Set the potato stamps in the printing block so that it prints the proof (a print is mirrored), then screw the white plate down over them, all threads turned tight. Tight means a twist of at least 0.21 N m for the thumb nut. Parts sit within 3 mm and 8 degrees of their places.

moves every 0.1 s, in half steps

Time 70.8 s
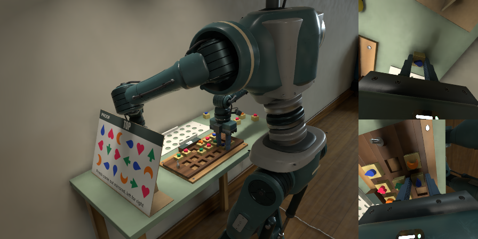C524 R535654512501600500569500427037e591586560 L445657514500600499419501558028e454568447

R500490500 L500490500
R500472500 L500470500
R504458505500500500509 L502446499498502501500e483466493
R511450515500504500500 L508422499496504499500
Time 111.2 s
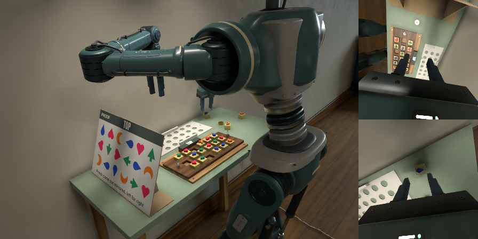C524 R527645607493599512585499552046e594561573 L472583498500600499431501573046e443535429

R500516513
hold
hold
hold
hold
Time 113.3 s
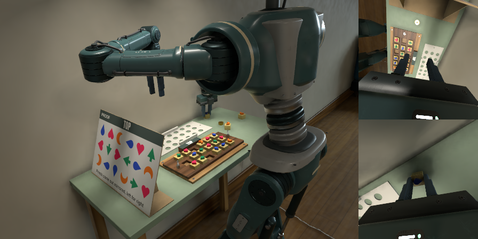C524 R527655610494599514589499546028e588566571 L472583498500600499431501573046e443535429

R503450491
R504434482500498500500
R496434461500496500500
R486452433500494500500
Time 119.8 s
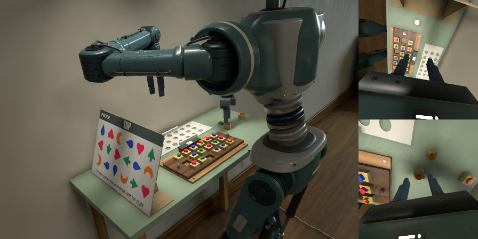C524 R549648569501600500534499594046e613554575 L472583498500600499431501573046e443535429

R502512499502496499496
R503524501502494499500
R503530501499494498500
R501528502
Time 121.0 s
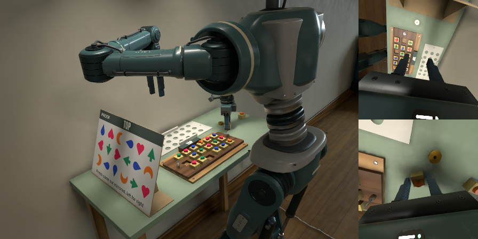C524 R550656569501600501530499595037e610558574 L472583498500600499431501573046e443535429

hold
hold
R500496500
R500482500500500500497
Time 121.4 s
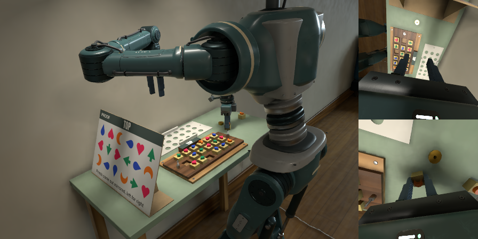C524 R550656569502600501530499595029e610558574 L472583498500600499431501573046e443535429

R500462500
R499440496500502500500e516466505
R494430489500504500500
R485442467500510500500
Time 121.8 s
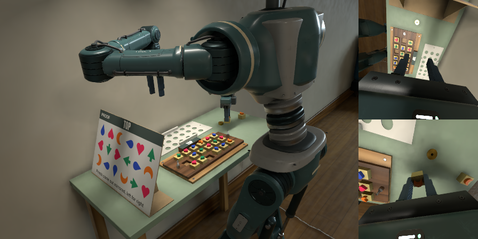C524 R549645568501600501532499595028e613552575 L472583498500600499431501573046e443535429

R475460443500514500500
R465480421500516500500
R461492410500516500500
R459500402500516500500
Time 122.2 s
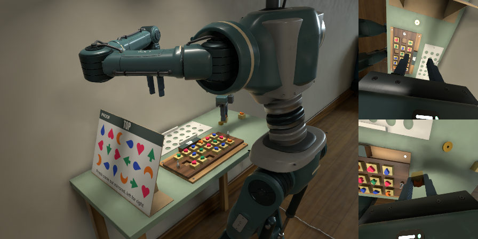C524 R542639553501600502542498591028e606554575 L472583498500600499431501573046e443535429

R459500402498518501500
R457500403497518499500
R458500405499516498500e415526484
R457500403500516500500
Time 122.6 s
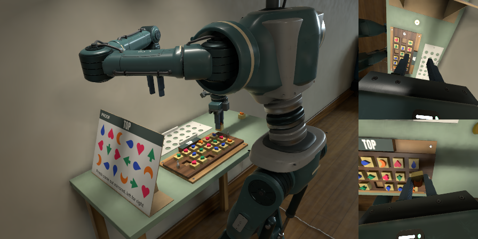C524 R533639532501600501553498585028e589560573 L472583498500600499431501573046e443535429

R459500402501518502500
R459500404498518501500
R458500405498518501500
R458502405500518500500
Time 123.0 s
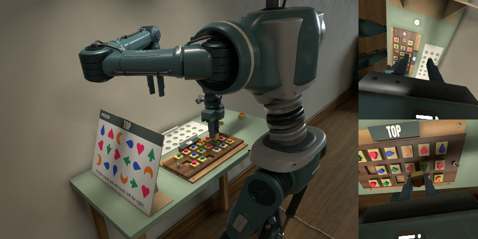C524 R525640514501600501562499578028e572567565 L472583498500600499431501573046e443535429

R462508411500516500500
R471524434500514500500
R482540458501512502500
R492542482499508503500
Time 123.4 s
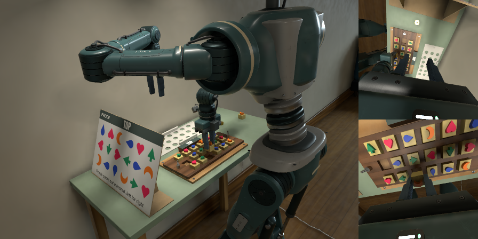C524 R518644496501600502572498570028e560574555 L472583498500600499431501573046e443535429

R498536494
R500520500
hold
hold
hold
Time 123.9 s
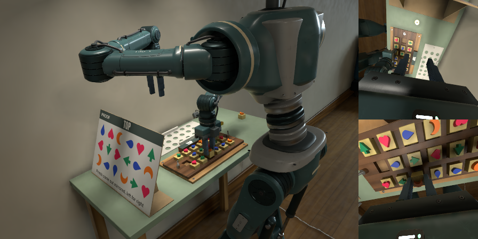C524 R518649495500600501573499569028e561577553 L472583498500600499431501573046e443535429

hold
R501504504502500499500
R502508506
R503514503503500501500
R502516499
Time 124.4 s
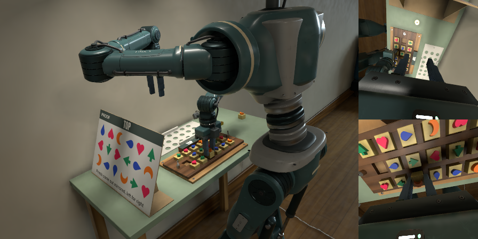C524 R518651496500600502573498569028e561577553 L472583498500600499431501573046e443535429

R499516498
R498514501
R500510500
R500506500500500500509
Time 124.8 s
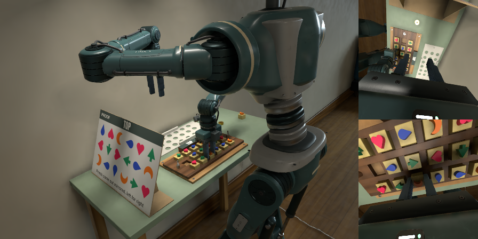C524 R518654496500600503573498569028e561578552 L472583498500600499431501573046e443535429

hold
hold
hold
R500498500
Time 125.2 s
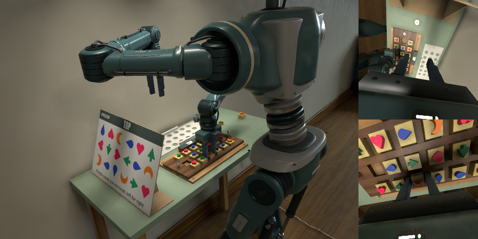C524 R518654496500600503573498569037e561579552 L472583498500600499431501573046e443535429

R500482500
R501464502500500500509
R506454511
R515454525
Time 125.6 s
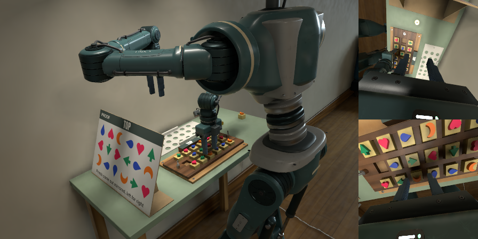C524 R519647497500600503573498569046e561576554 L472583498500600499431501573046e443535429

R530466551499502498500
R542480575
R548492587500502500500
R551498590500502500500
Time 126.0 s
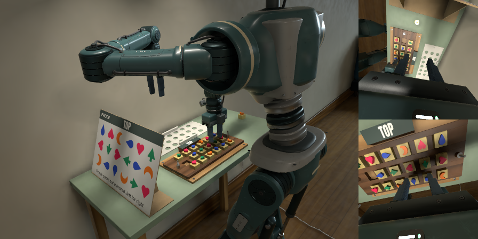C524 R528643514500600502574498568046e573569565 L472583498500600499431501573046e443535429

R551500590
R549502591500502500500
R549502591
R552500592499502498500
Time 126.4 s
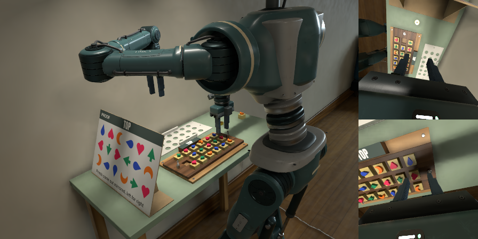C524 R539643533500600502575499567046e593562573 L472583498500600499431501573046e443535429

R551500590499504498500
R550500593
R550502593500502500500
R550500593
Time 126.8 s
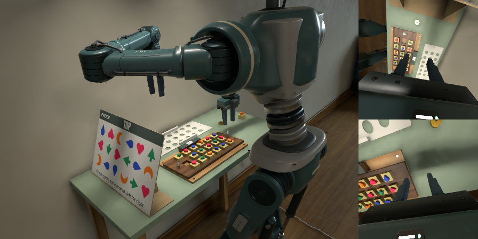C524 R550643553501600501576499565046e611556574 L472583498500600499431501573046e443535429

R549500591500502500500
R549500591
R550502593502502499500
R550500593502502499500
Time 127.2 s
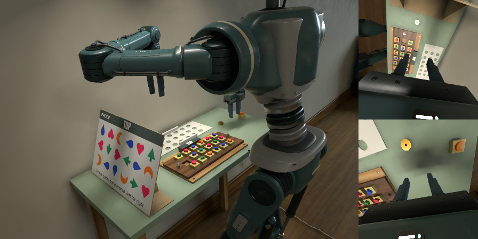C524 R561643573501600501577499564046e624552573 L472583498500600499431501573046e443535429

R550500593500502500500
R550502593500502500500
R548508587
R542516577500502500500
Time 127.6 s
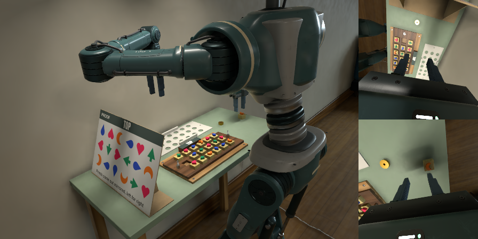C524 R571644592501600500578499563046e631550571 L472583498500600499431501573046e443535429

R528522554
R516524528502502499500
R505516509
hold
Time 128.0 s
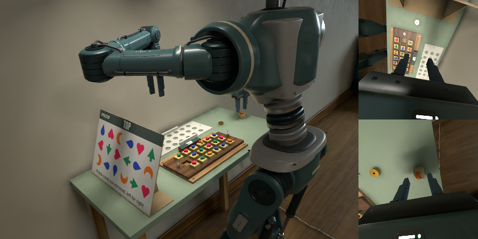C524 R574648598501600500578499562046e630551571 L472583498500600499431501573046e443535429

R500500500
hold
hold
R501512502500502500496e492500503
R503522501499504498500e487504504
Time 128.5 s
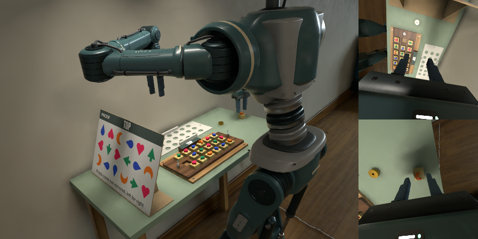C524 R574649598501600500579499561042e629551571 L472583498500600499431501573046e443535429

R503528501497504499500e483508506
R501528502498504501500
R501524502
R502518499
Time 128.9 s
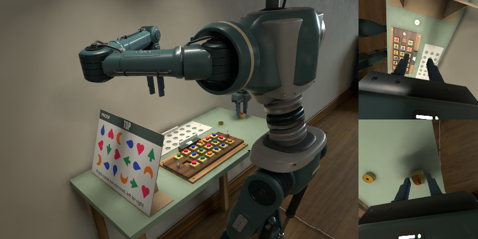C524 R575655598501600499580499560042e626553572 L472583498500600499431501573046e443535429

R500512500
R500508500
hold
R500500500
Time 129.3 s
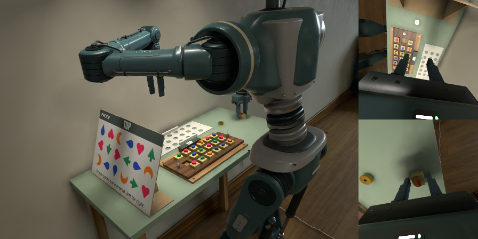C524 R575656598501600499580499560042e626554572 L472583498500600499431501573046e443535429

R500500500502500499484
hold
R500500500500500500500
hold
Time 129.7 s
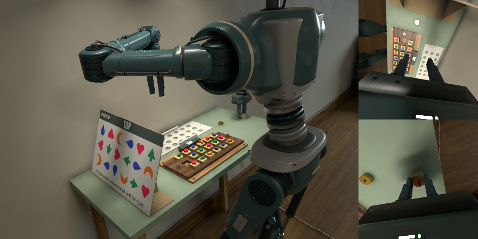C524 R575656598501600500580499560029e626554572 L472583498500600499431501573046e443535429

R500496500
R500480500
R498462501
R497444497500504500500
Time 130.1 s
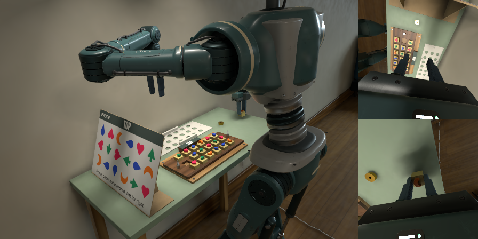C524 R574652598501600500580499560028e628552571 L472583498500600499431501573046e443535429

R493436492500510500500
R478444472500520500500
R461460448498528501500
R447478429498532501500
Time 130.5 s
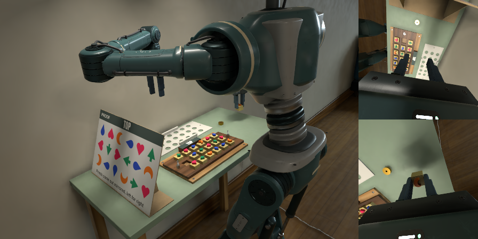C524 R569640590501600500589499545028e631548571 L472583498500600499431501573046e443535429

R439490419500532500500
R437498413500530500500
R437500413498528501500e452510514
R438500415498528501500
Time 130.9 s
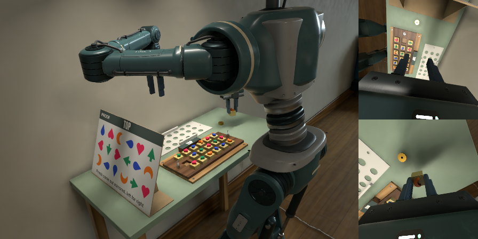C524 R555639572501600500597499525028e623551573 L472583498500600499431501573046e443535429

R438500415500530500500
R438500415500530500500
R437500413498528501500
R438500415498528501500
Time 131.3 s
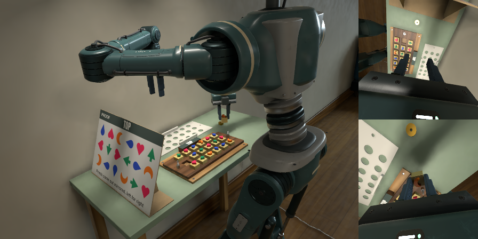C524 R542639554501600500600499504028e609555575 L472583498500600499431501573046e443535429

R439500417500530500500e419524498
R438500415500530500500e413524493
R438498415500528500500
R438500415500528500500
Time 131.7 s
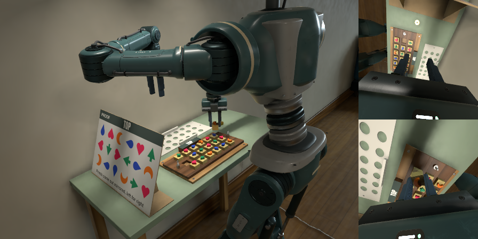C524 R530640538501600501599499486028e591561573 L472583498500600499431501573046e443536429

R437500418500530500500
R439500417498530501500
R436498416498528501500
R438500415500528500500
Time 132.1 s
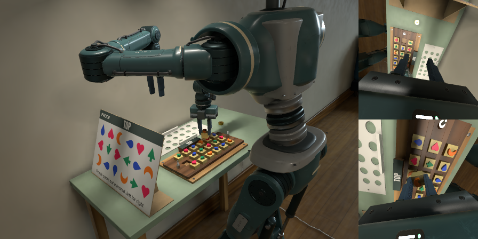C524 R515639517501600500593499462028e573568565 L472583498500600499431501573046e443535429

R439500417501528502500
R438500415500528500500
R437500418500528500500
R437504418500530500500
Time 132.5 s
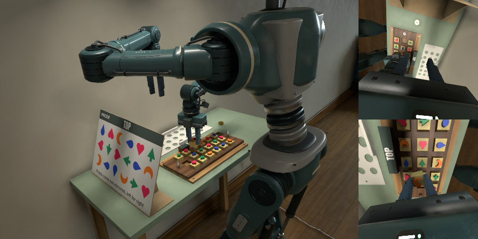C524 R501640499501600501582500443028e556573552 L472583498500600499431501573046e443535429

R442514422500532500500
R458526442501530502500
R473536465501526502500
R487538485
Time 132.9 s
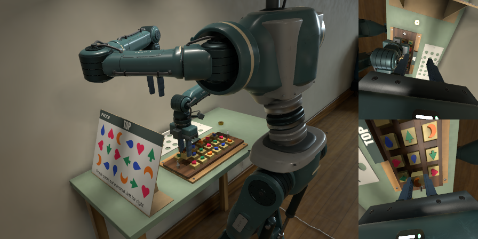C524 R493646488501600501569500428028e547578538 L472583498500600499431501573046e443535429

R497534497500504500500
R500520500
hold
hold
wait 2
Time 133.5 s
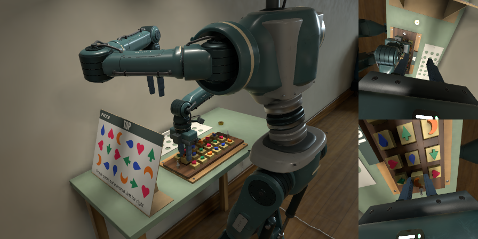C524 R493649488501600501569500427028e547580536 L472583498500600499431501573046e443535429

hold
R501504504499500503500
R504508505
R503514503498500501500
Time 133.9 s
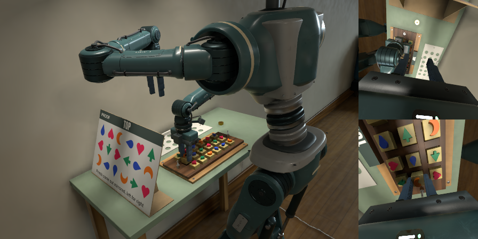C524 R494651489500600501569501427028e548580537 L472583498500600499431501573046e443535429

R500516500
R500516500
R500514500
R500510500
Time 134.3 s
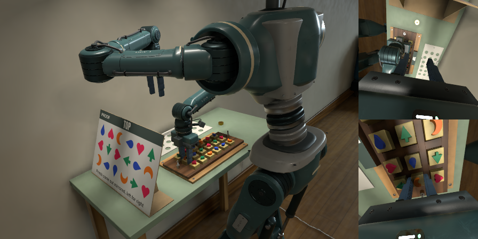C524 R494654489500600500569500427028e548581537 L472583498500600499431501573046e443535429

R500506500500500500509
hold
hold
hold
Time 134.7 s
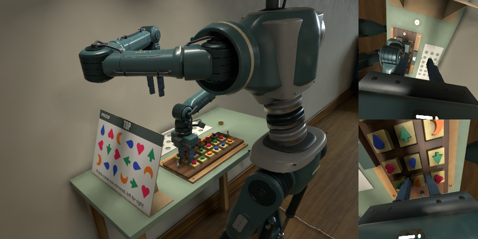C524 R494654489500600500569500427037e548582536 L472583498500600499431501573046e443535429

R500496500
R500480500
R501462502500500500493 L500502500500500500497
R502450512 L499516496497502499500
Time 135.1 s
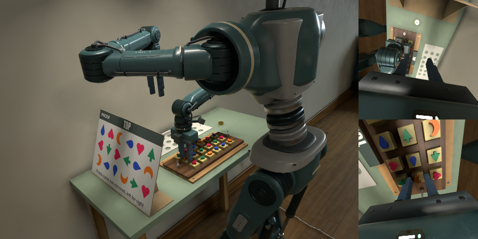C524 R494649489500600500569500428030e548580538 L472583498500600499431501573043e443536429

R503450528 L495534491494506500500
R503466560 L491558486489514499500e501514502
R505486585 L490574482484522501500
R506498601 L489586480482524502500
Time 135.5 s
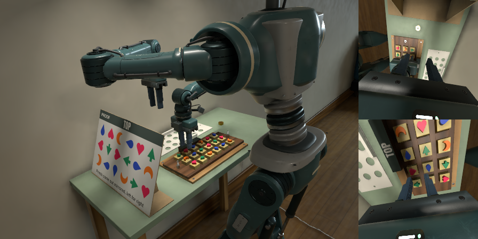C524 R494643503500600500569500427030e552575547 L470597495499599489441508580043e443539429

R508500607 L489592479480524503500
R507500609502500499500 L488596477480524504500
R507500609 L486596477482522504500
R506500608 L486596477485522505500
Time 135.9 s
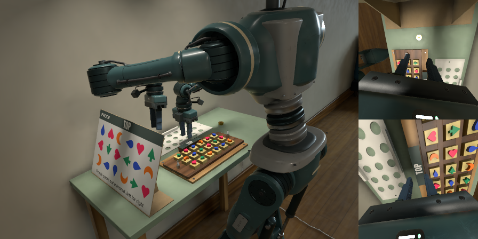C524 R496643527500600501569500427030e561572557 L467617490494597476455519587043e444548433

R508504605 L484596478485522505500
R506516589502500499500 L486596477483522506500e512536523
R503528566 L484594478485520507500e513532527
R502534537 L484590476487518506500
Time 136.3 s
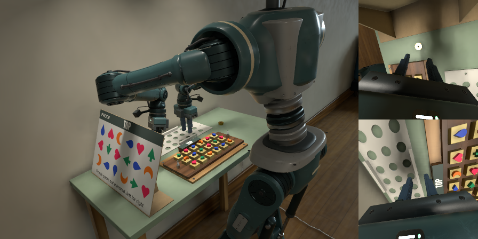C524 R497647544501600501569500427030e566570561 L464638485485593467468527591043e447556438

R501532516 L484580476489516506500
R501522504 L489558480493510504500
L494536487497506503500
L496516493
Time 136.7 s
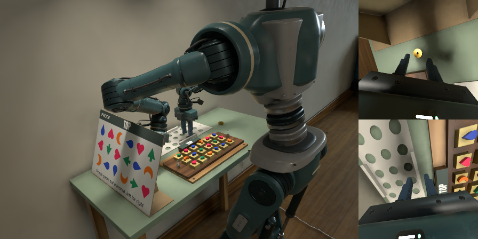C524 R497650545501600501569500427030e566572560 L462649481480591463474531591043e449562439

hold
hold
hold
hold
R501510502499500498494
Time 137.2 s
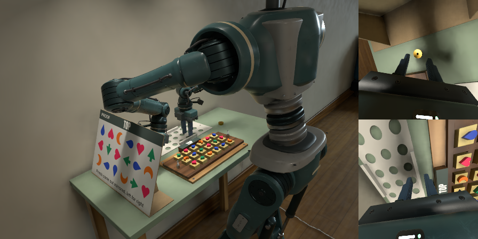C524 R497650545501600501569500427030e566572560 L462649481480591463473531591043e449562439

R501522504
R503530501
R501528502
R501524502
